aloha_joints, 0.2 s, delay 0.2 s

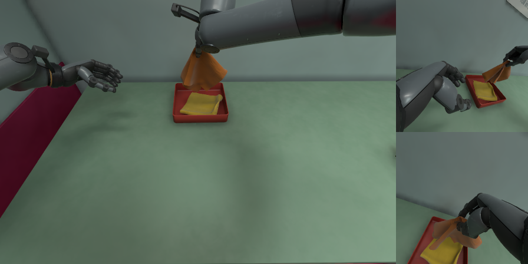R joints 116 42 -112 87 76 -45 96, 733 -3 252, 16 22 -96, 98 -18 12, 0, tips 16 39 122, 24 54 123, 6 45 63, -14 43 56. L joints 46 88 -45 100 133 -34 22, 629 264 203, 0 -82 -57, -100 -1 1, 44, tips 17 -16 123, 26 -77 125, 6 -77 124, -15 -77 121. Torso joints 584. Base. Head 0 49. Camera 129 0 536, 66 0 -75, 0 -100 0
[0.806, 1.538, -0.787, 1.740, 2.326, -0.596, 0.376, 0.46, 0.017, -0.016, 0.123, 0.026, -0.077, 0.125, 0.006, -0.077, 0.124, -0.015, -0.077, 0.121, 2.024, 0.738, -1.948, 1.514, 1.322, -0.779, 1.671, 0.00, 0.016, 0.039, 0.122, 0.024, 0.054, 0.123, 0.006, 0.045, 0.063, -0.014, 0.043, 0.056, 0.584, 0.000, 0.000, 0.000, -0.001, 0.849]

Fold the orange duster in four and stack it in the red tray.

[0.806, 1.539, -0.787, 1.740, 2.326, -0.596, 0.376, 0.46, 0.016, -0.016, 0.123, 0.026, -0.077, 0.125, 0.006, -0.077, 0.124, -0.015, -0.077, 0.121, 2.075, 0.887, -1.895, 1.693, 1.384, -0.788, 1.596, 0.00, 0.018, 0.050, 0.118, 0.023, 0.044, 0.119, 0.006, 0.045, 0.063, -0.013, 0.043, 0.057, 0.584, 0.000, 0.000, 0.000, -0.001, 0.850]
